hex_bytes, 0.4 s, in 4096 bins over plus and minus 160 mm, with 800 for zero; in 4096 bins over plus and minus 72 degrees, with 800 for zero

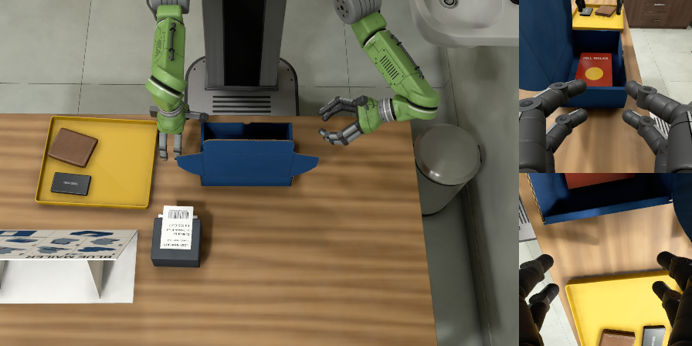R -158 1456 730, 1 100 -1, -12 -1 -99, 110, tips 18 -63 147, 18 63 147, -18 63 147, -18 -63 146. L 232 1427 757, -89 46 -2, -1 1 100, 40, tips 18 28 146, 18 -28 147, -18 -28 147, -18 28 147. Base. Camera 2399, 4 92 40, 100 -4 0

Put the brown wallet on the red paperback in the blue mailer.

22587A8AF8067FE88D211800800800800800800800800800800800800800800800800800800AFD800800800800800800800800800800800800800800800
